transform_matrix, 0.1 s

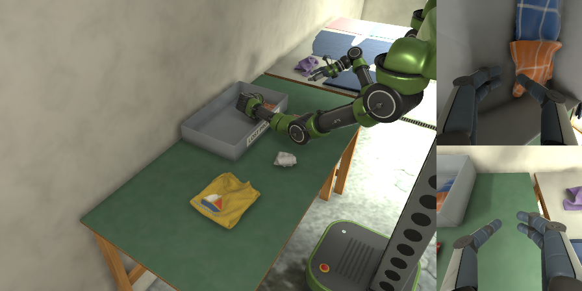R 575 -461 131, 82 -1 -57, 4 -100 8, 25, tips 0 -21 146, 12 21 146, -12 21 147. L 707 -113 42, 16 -47 -87, -10 -88 46, 24, tips 0 21 145, 12 -20 147, -12 -20 146. Base. Camera -27 1161 1004, 48 -61 -62, -81 -59 -4
right matrix: 0.570 0.042 0.821 0.575 0.087 -0.996 -0.009 -0.461 0.817 0.076 -0.571 0.131; gripper: 0.025; thumb: 0.000 -0.021 0.146; index: 0.012 0.021 0.146; middle: -0.012 0.021 0.147
left matrix: 0.982 -0.103 0.161 0.707 -0.015 -0.883 -0.469 -0.113 0.191 0.458 -0.868 0.042; gripper: 0.024; thumb: 0.000 0.021 0.145; index: 0.012 -0.020 0.147; middle: -0.012 -0.020 0.146
base: 0.000 0.000 0.000

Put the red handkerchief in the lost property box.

right matrix: 0.570 0.042 0.820 0.575 0.086 -0.996 -0.009 -0.462 0.817 0.076 -0.572 0.131; thumb: 0.000 -0.022 0.145; index: 0.012 0.020 0.146; middle: -0.012 0.021 0.146
left matrix: 0.980 -0.105 0.166 0.706 -0.022 -0.898 -0.439 -0.112 0.196 0.427 -0.883 0.064; index: 0.012 -0.021 0.146; middle: -0.012 -0.020 0.147
